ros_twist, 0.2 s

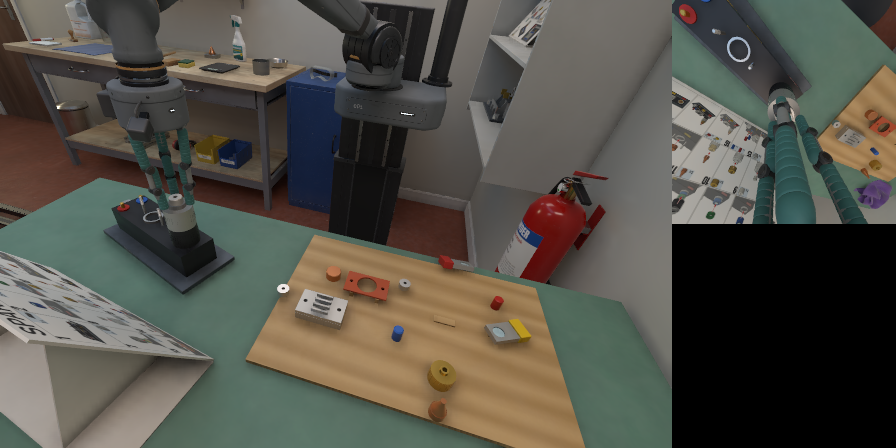R 598 -269 176, 0 0 -100, -95 30 0, 35. Base. Camera 1008 124 507, -78 -16 -60, -26 96 8

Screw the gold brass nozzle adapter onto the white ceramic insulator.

twist: {linear: {x: -0.001, y: 0.001, z: 0.049}, angular: {x: 0.00, y: 0.00, z: 0.00}}
gripper: {position: 0.035}
cmd_vel: {linear: {x: 0.000, y: 0.000}, angular: {z: 0.00}}
